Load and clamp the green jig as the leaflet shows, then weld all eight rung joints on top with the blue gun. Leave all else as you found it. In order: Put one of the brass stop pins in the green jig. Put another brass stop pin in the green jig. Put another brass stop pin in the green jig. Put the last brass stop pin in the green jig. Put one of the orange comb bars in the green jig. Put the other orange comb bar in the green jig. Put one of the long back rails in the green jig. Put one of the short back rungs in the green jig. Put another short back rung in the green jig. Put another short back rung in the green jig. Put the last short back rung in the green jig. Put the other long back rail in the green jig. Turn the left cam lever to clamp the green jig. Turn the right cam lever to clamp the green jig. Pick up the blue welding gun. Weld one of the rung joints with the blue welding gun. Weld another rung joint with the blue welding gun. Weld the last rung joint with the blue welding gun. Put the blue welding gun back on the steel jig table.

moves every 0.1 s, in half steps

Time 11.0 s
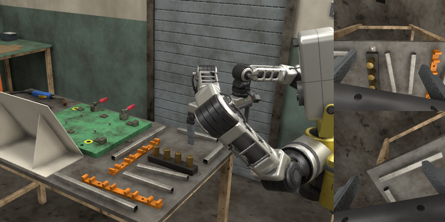C521 R576649596500600500429500430110e641606624 L535635537500600500429500430110e534585465

hold
R500496500 L500496500
R500486500e500486500 L500486500e500486500
R500472500e500470500 L500472500e500470500
R500460500e500460500 L500460500e500460500
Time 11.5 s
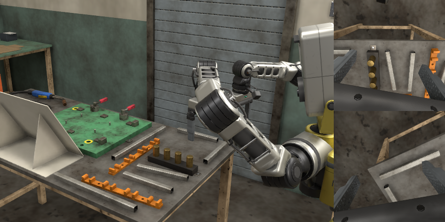C521 R576645596500600500429500430110e641603624 L535630537500600500429500430110e534582465

R500452500e499456498 L500452500e503456501
R500450500e499456498 L500448500e503456501
R500456500e500458500 L500454500e500458500
R500456500e500458500 L500458500e500458500
R500458500e500458500 L500460500e500458500
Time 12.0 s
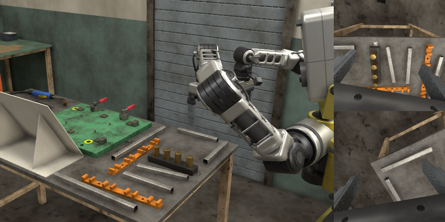C521 R576632596500600500429500430110e641591624 L535617537500600500429500430110e535570465

R500460500e500458500 L500460500e500460500
R500462500e500460500 L500462500e500460500
R500460500e500460500 L500462500e500460500
R500462500e500460500 L500460500e500460500
R500462500e500462500 L500460500e500460500
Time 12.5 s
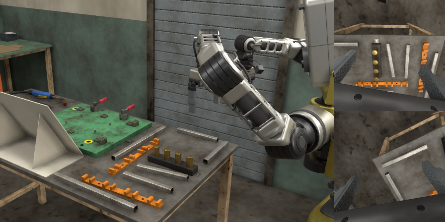C521 R576622596500600500429500430110e641579624 L535607537500600500429500430110e535559465

R500462500e500462500 L500462500e500462500
R500468500e501464502 L500468500e497464499
R500480500e502472504 L500480500e496470500
hold
L500500500
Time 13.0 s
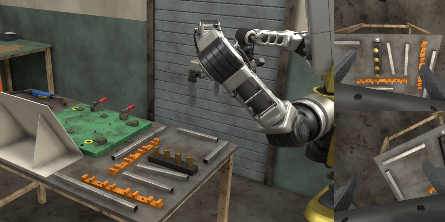C521 R576615596500600500429500430110e641571625 L535601537500600500429500430110e534550465

hold
hold
hold
B500500499
B500500495
B500500488
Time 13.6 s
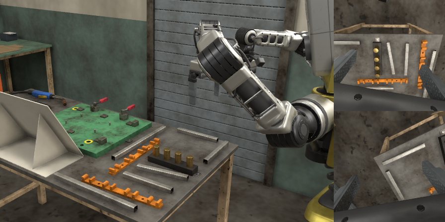C521 R576615596500600500428500430110e642572624 L535600537500600500429500430110e534551465

B500500481
B500500473
L501500502 B500500466
R501500502 B500500459
B500500453
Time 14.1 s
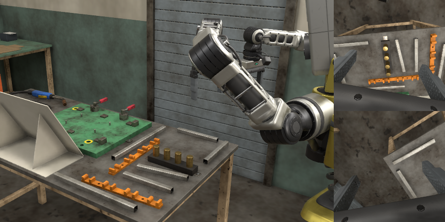C521 R586615602500600500421500439110e654572623 L539600548500600500421500439110e529551477

R503500501 B500500447
B500500441
B500500436
L501500502 B500500432
B500500428
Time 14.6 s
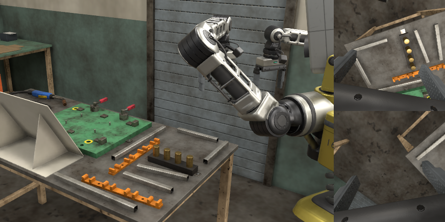C521 R608615610500600500409500459110e679572615 L550600569500600500409500459110e524550502

B500500425
B500500422
B500500420
B500500418
B500500417
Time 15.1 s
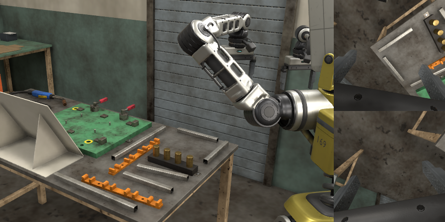C521 R638615614500600500401500488110e708572597 L570600592500600500401500488110e526550535

B500500417
B500500419
B500500420
B500500422
B500500424
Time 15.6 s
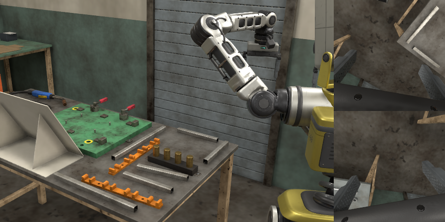C521 R669615607500600500402500519110e730572570 L598600607500600500402500519110e538550567

B500500428
B500500432
B500500437
B500500442
B500500447
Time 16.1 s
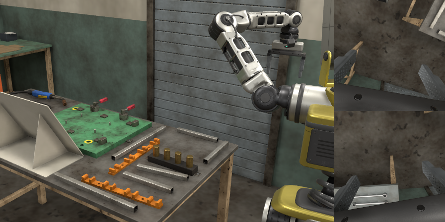C521 R692615595500600500410500543110e741572543 L623600613500600500410500543110e555550590

B500500453
B500500459
B500500466
L498500501 B500500473
R498500501 B500500481
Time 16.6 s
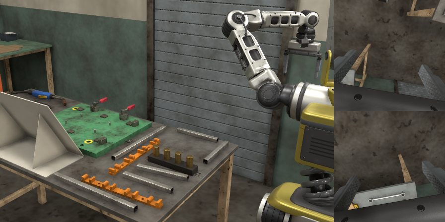C521 R703615586500600500417500555110e745572527 L637600614500600500417500555110e567551600

B500500488
L497498499
hold
hold
hold
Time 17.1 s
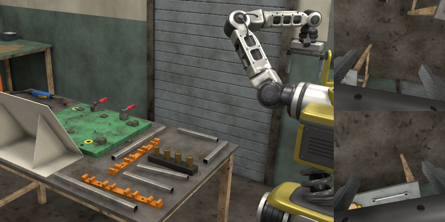C521 R705615584500600500418500558110e745572525 L639600613500600500418500558110e568551602

hold
B502500502
B507500507
B516500515
B525501524
B533501532
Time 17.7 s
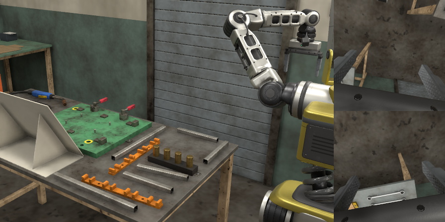C521 R705615592500600500416500554110e748572535 L638600619500600500416500554110e568551604

L499502503 B539501539
R499500503 L498500501 B546502545
B552503551
B557503556
B562503561
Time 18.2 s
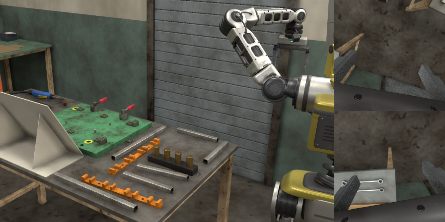C521 R703615627500600500408500538110e755572578 L632600641500600500408500538110e565551613

B565503564
B567504566
B569505567
B569505568
B568504568
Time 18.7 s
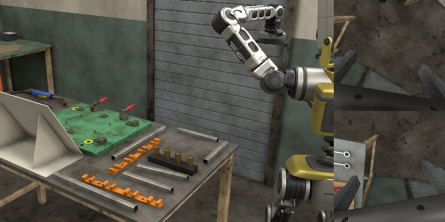C521 R689615674500600500401500514110e752572640 L617600669500600500401500513110e560551626

B567504566
R499500498 L499500498 B565504564
B561504560
B556503555
B551502550
